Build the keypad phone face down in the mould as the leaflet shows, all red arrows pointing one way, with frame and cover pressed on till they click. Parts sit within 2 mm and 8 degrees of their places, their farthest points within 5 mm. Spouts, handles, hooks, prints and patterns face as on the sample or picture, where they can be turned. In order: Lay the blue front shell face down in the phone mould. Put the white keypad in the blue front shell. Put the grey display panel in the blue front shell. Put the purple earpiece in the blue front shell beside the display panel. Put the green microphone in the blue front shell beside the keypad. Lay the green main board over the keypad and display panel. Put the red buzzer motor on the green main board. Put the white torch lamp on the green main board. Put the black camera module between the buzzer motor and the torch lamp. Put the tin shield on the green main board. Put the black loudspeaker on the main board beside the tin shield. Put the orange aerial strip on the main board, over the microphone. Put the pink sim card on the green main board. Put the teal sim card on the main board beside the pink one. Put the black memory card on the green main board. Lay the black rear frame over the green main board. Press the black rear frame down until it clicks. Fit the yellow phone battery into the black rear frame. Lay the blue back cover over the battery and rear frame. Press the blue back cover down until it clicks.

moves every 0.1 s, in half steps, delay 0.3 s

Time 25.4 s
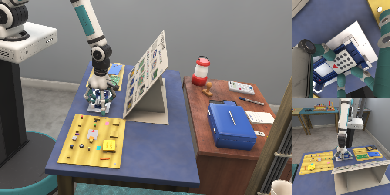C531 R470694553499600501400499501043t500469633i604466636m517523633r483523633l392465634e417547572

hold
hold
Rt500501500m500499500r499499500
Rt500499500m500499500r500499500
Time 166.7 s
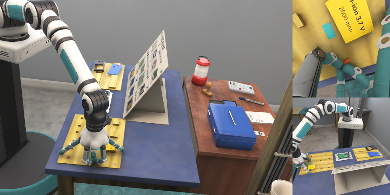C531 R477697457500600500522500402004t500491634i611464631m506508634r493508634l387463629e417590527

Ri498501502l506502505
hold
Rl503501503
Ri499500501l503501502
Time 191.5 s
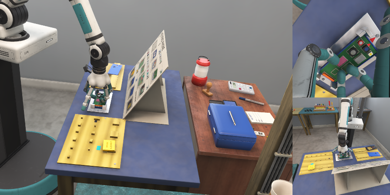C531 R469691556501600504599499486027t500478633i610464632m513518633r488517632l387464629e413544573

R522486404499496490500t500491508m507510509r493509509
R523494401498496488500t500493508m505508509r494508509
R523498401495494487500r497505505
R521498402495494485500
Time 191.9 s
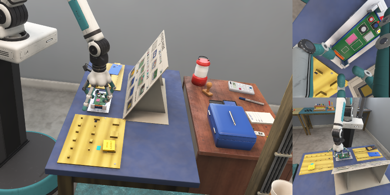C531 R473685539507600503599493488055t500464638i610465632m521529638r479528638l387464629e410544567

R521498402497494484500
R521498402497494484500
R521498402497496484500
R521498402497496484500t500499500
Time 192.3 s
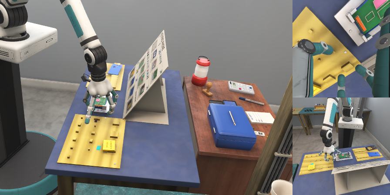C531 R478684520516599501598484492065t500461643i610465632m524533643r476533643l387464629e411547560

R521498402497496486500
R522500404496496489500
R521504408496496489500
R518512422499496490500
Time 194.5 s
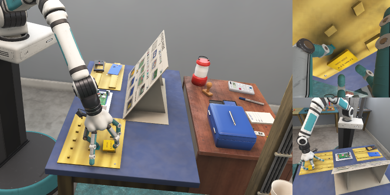C531 R487692476534594500594466499065t500460643i610465632m524534643r476533643l387464629e413569535

R478500503
R478500503t500498501
R480500503
R482500502
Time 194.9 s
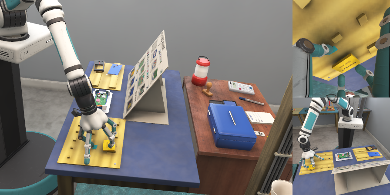C531 R482692476534594500594466499066t500459643i610465632m524534643r476533643l387464629e410566535

R488500502
hold
R498494501t500496501
R500490500
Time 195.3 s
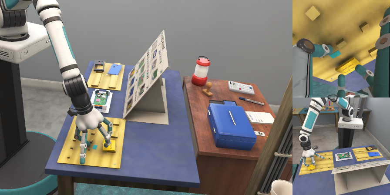C531 R478692477534594500594466499065t500460643i610465632m524534643r476533643l387464629e409565535

R505482496
R509480490t500501499
R508486493t500502499
R502494499t500502499
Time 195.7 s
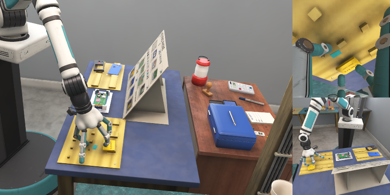C531 R479690476534594500594466499068t500456644i610465632m524534643r476533643l387464629e408564535

hold
Rt500501500
hold
hold
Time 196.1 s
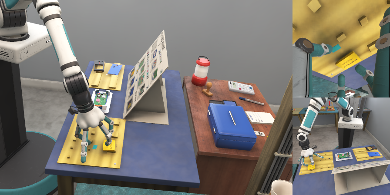C531 R480688475534594500594466499066t500459643i610465632m524534643r476533643l387464629e409564535

hold
R499498503
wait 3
R492494501500502506500t500503496i503499497m498497496r502497496
R482492498498506513500t500505494m498496494r503496494
R477496495499512522500t500505494m498496494r503496494
R473500496500516530500t500504495m498496494r502496494
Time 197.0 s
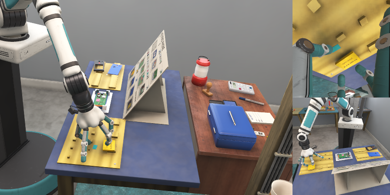C531 R479688475533595500595467499064t500460642i610465632m523533643r477533642l387464629e409564536

R471506495500520536500t500503497m497496495r502496495
R470512493500520536500t500502498
R472522493502516529500t500502498
R475530496501512521500t500502499r501499499
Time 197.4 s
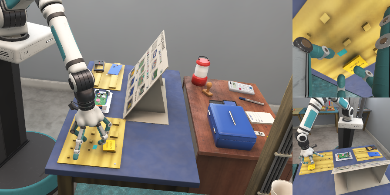C531 R474688474516599497598484490052t500466635i610465632m520527635r480527635l387464629e410564537

R485530499502506512500t500504500i501499499m497496497r504496497l503501503
R492522501t500500499i503499497m500500499r501500500l500499500
R496514501r499501501
R498508501498500501500t500499499i503499497m501502501l499500499
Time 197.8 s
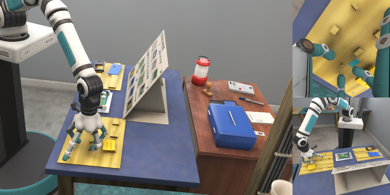C531 R468694473497600498598503479047t500468633i610465632m519525633r481525632l387464629e414570535

R499506503i503499497
R499504503
Ri503499497
hold
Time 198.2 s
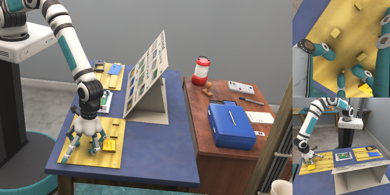C531 R468697473495600498598504479047t500468632i611464631m518525632r482525633l387464629e415573534

hold
R492500501
R484500501
R477500501
R477498501m501501501
R479498501
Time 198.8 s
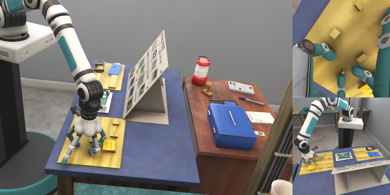C531 R467698473495600498598504479046t500469632i611464631m518525632r481525633l387464629e415573534

R484498501
R488500502m501500501
R494498502
R498494501
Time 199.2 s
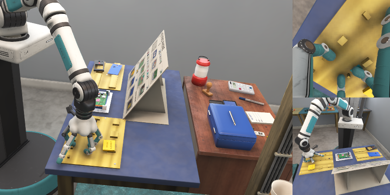C531 R463698473495600498598504479047t500469632i611464631m518526632r481525633l387464629e413571534

R500490500m501501502
R502482495m500501501
R504478492m499500500
R502484495
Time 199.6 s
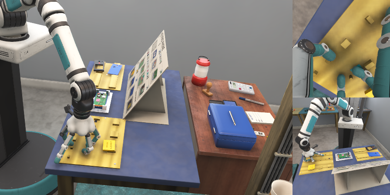C531 R462697473495600498598504479047t500469632i611464631m519525633r481525633l387464629e413570534

Rm500499499
hold
hold
R501494502
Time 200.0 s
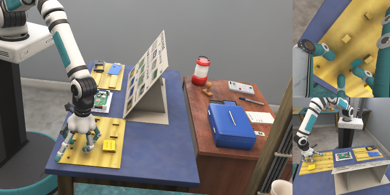C531 R462694472495600498598504479047t500469632i611464631m519526633r481525633l387464629e412569534

R503492503
R506492506502498499500
R511494509502494499500i501500499m498499500r501499500
R515496512501492497500t500504500m496496500r503496500
R517496513501490497500t500507500m495493500r505493500
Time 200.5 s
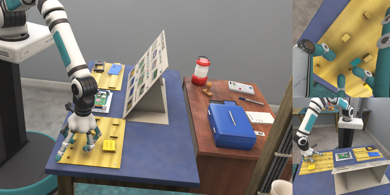C531 R463693472495600498598504479047t500469632i611464631m519525633r481525633l387464629e412569534

R517496511501490497500t500510500i502499498m496494500r506491500
R516498509502492499500t500506501m497495500r503496500
R513498508502494499500t500505501m497496500r503496500
R511498509502494499500t500501499m499498499r501498499l501500500
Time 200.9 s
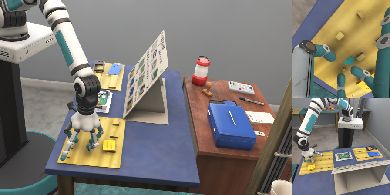C531 R467693474497600499599503486035t500474632i610464632m515521633r485521633l387464629e414569535

R507498508t500505496i499500501m496495496r504494496l504501503
R504498505501498497500t500501499i501500499m499499499r501499499l500499500
R501498504t500505498i499500500m497496498r503497498l501500501
R500498500500500500500t500507496i497501503m496495496r504495496l505501504
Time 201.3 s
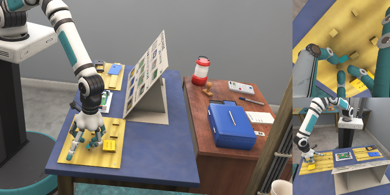C531 R470693476497600500600503491024t500480632i611464631m512516632r488516632l388464630e415570536

Rt500498502i504499496m501501502r499502502l499500499
R498498501i504499496
R497500503i504499496
R498510501
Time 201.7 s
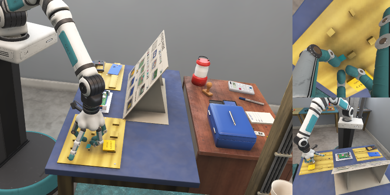C531 R470693476498600500600502491014t500485629i608465633m509512630r491512630l390464632e415570536

R498522501
R498526501
R498520501
R498510501
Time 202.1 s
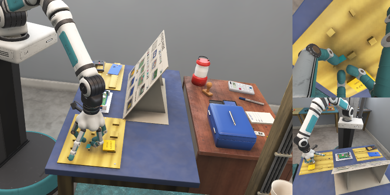C531 R470694476497600500600503491022t500481633i612464629m511515633r489515633l388464629e415571536

hold
R498502501500502500500m500501500
hold
hold
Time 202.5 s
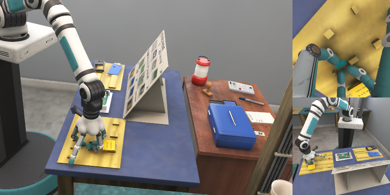C531 R470698476498600500600502491022t500480633i613463629m511515632r489515632l388464629e416573535

Rt500502500m499500501r500499501
Rt500505500m497497501r502497501
Rr502496501
Rt500505500m497497500r502496500
Rt500505500m497496500r503496500
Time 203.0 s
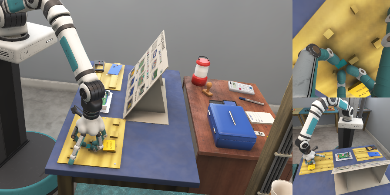C531 R471698476498600500599502490020t500482633i613463629m511514632r490515632l388464629e416574535

Rt500502498i499500501m499499499r501499499l501500501
Ri495501504m499498498l504501504
Rt500502497i494502505r500498498l506502505
Ri494502505l506502505
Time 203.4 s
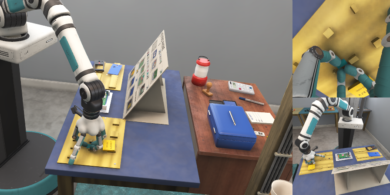C531 R471698476498600500599502490013t500486634i613463629m508512633r492512633l388463629e416573535

Ri495502504m500499499l505502504
Ri495502504l506502505
hold
R497498503i495502504l505501504
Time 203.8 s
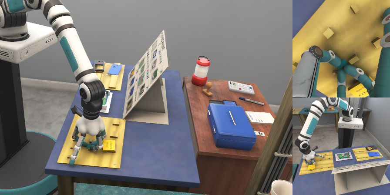C531 R471698476498600500599502490013t500485633i607465634m508512632r492512632l393465634e416574535

R497492503t500502499m501499500l502501502
R498476507i496501503l501500501
R499460515l499500499
R500454544500498500500r499499500l498499498
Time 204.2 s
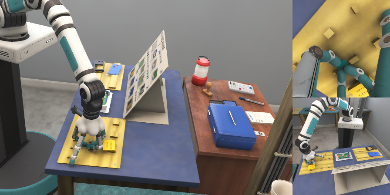C531 R470698476497600500599503490013t500485633i605466636m508512632r492512632l395466636e416573535

R501462578i501500500
R503476601500498500500i501500499
R504488609500496500500m499499499r501499499
R504496611i502499498
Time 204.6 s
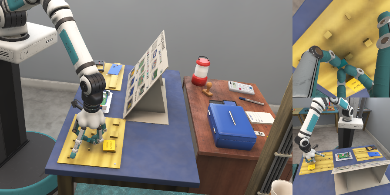C531 R471690483497600500600503491013t500485633i602467638m509512632r492512632l396466637e415564541

R504498611502496499500i501499499l496499497
R501500589t500502501i510496492m499499501r501499501l491497492
R499498545t500500501i509497493m500500501r500500501
Rt500501500i504499497m500499500r501500500l496499496
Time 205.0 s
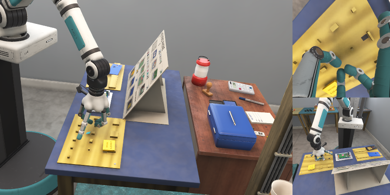C531 R472688506497600500600503493011t500487632i603467637m508511632r492511632l396466637e415555552

Rt500501500i502499498m499499500r501499500l496499496
R497498499500500500500t500501499i501500499
R494498496t500501499i499500500m499499499r501499499l497499498
R490498491500502500500t500501500i501500499m499499500r501499500l496498496
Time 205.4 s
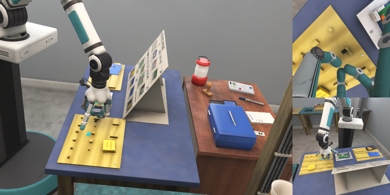C531 R472688515498600500600502494009t500488632i611464631m508511632r492510632l392465633e415553555

R485498480503506501500t500501500i501500500m499499499r501499499l497499497
R481498470503508503500i498501502l500500499
R477500464506510504500t500498500i497501502m500501500r499501500l500500501
R472500461506512504500t500492501i501500499m504506501r496506501l499500499
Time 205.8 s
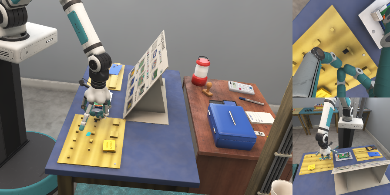C531 R471688513498600500600503493007t500489632i611464630m507510632r493509632l389464631e414553554

R472502461506514504500t500487501i502499498m507510501r493510501l498499498
R475504464505512502500t500488500i506498495m507510500r493510500
R479510471503508503500i504499496l499500499
R484512478503506501500t500497500m502503500
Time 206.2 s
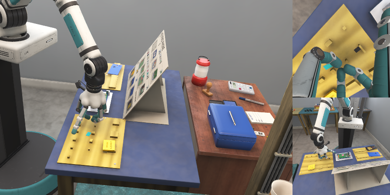C531 R467688506495600504599506486011t500487632i607465634m508511632r492511632l389464631e413555550

R489514487i504499496l499500500
R493512492i502499498
R497506499
hold
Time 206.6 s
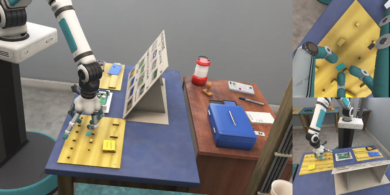C531 R462691500493599508598508480034t500475632i609465633m515520632r485520632l388464629e412558545

Ri504499496
hold
R498500501
R498506501
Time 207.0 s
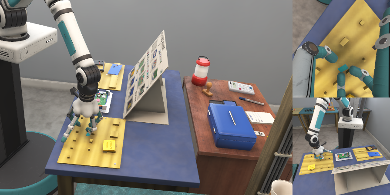C531 R462692499494599508597508479034t500475633i609465633m515520632r485521632l387463629e413559544

R498516501
R498522501
R498522501
R498512501
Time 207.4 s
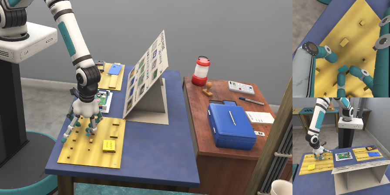C531 R462694499494599508598508479034t500475633i609465633m515520632r485521632l387463629e413559544

hold
R495500504501500502500
R490500508r500500501
R485500512
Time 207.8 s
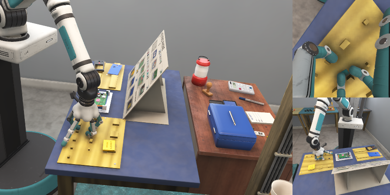C531 R462697499494599508598508479034t500475633i609465633m515520632r485520632l387463629e414562543

R481500513r500501502
R481500511
R482500510r499502502
R484500510500500500500
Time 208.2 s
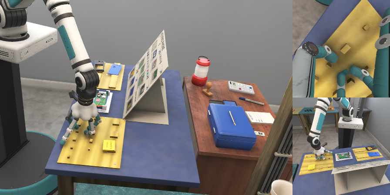C531 R459697501493599508597509479033t500475633i609465633m515520632r486519632l387463629e413560543

R485500512r498502502
R490500508
hold
R498496501r498502502
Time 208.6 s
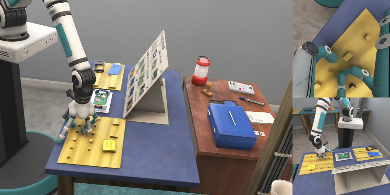C531 R456697503493599508597508479034t500475633i609465633m515520632r486520632l387463629e412559544

R498492501
R499486496r498502502
R501480491r500501500
R504482492r501499499
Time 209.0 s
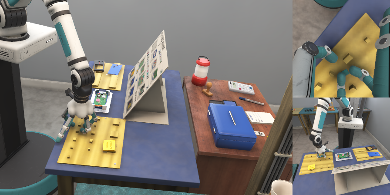C531 R455697503493599508597509479035t500475633i609465633m515520632r484521633l387463629e411558545

hold
hold
hold
R502494499
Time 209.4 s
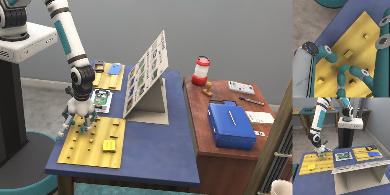C531 R456694502493599508597509479035t500475633i609465633m515520632r485521633l387463629e411557545

R505492496
R511492494497500499500
R516496492495500498500t500502500m499499500r501498499
R516496492492500494500t500505500m497496500r503495499
R513498494492500494500r503496500
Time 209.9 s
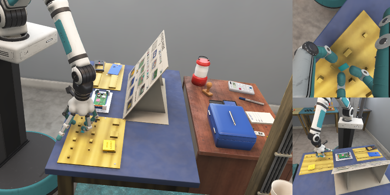C531 R457693502493599508597509479035t500475633i609465633m515520632r485521633l387463629e411557545

R507498496492500494500t500502500m499499500r501499500
R505498496t500501499i502499498m499499499r501499499l502500501
R504498499497500499500t500501500i504499496m499499500r501499500l501500500
Rt500501500i503499497r501499500l501500500
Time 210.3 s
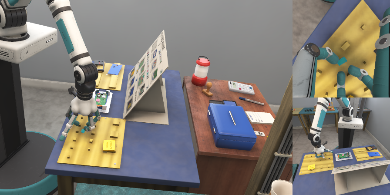C531 R461693500496600503598504479026t500479633i609465633m512517632r487517633l387463629e411556546

Rt500501500i501499499m499499500r501499500l502501502
Rt500501500i504498496m500499500l498500499
R497500499t500501499i503499497m499499499l499500500
R497510499t500500501i503499497m500500501l498500499
